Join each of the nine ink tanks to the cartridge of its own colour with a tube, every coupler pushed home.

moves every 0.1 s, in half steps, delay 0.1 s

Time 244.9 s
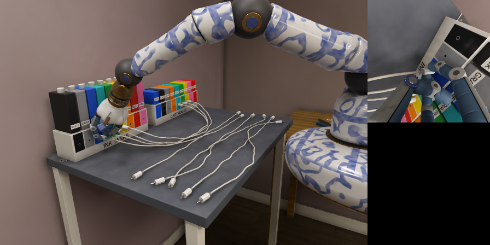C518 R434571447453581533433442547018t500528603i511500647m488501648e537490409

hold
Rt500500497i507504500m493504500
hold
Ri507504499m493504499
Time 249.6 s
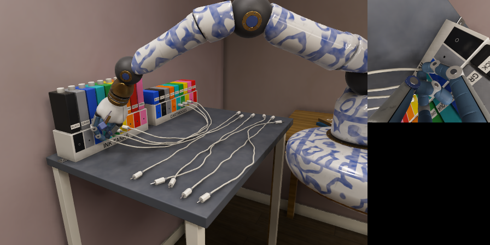C518 R435571446452582531431443544016t500528602i508495643m490494644e538488410

R528508485t500500498i495512502m508511500
R522506489t500500499i491510500m511509497
R510504496i486506496m516506493
Rt500500501i483498492m517499490
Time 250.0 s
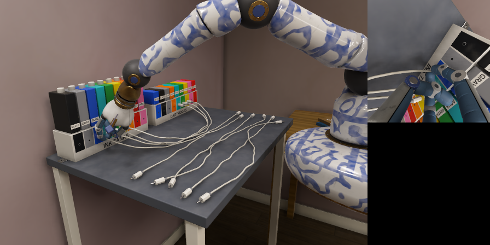C518 R439572443451582531431442544019t500528601i508510648m493508647e540484407

Ri483495491m516494490
Rt500497508i496505498m505501496
Rt500488519i503509498m495508499
Rt500488520i504510499
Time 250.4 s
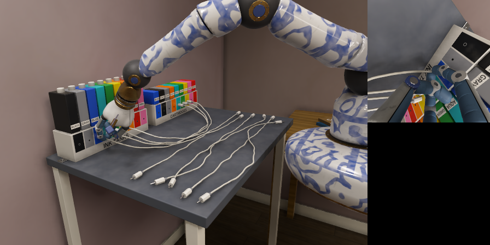C518 R439572443452582531431442544019t500524611i508513647m492511646e540484406

Rt500488516i506508499m494507499
Ri511508502m491503501
Rt500496505i515506505m494500502
Rt500498503i507496502m496497501
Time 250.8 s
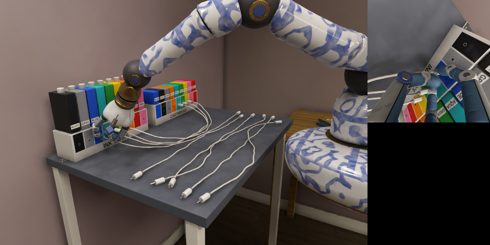C518 R439572443452582531431442544027t500512627i518521648m483517646e540484406

Rt500499502i501492499m498496500
Rt500499502i498492498m498496500
Rt500500501
Rt500501498
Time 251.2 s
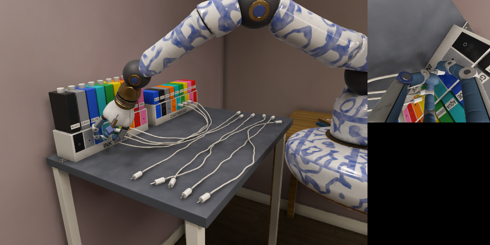C518 R439572443452582531431442544023t500512629i520513647m481512647e540484406

Rt500501497
Rt500501497i500499499m500499500
R503498499
R519484501500502500500
R542468504500506500500
R566464518500516500500
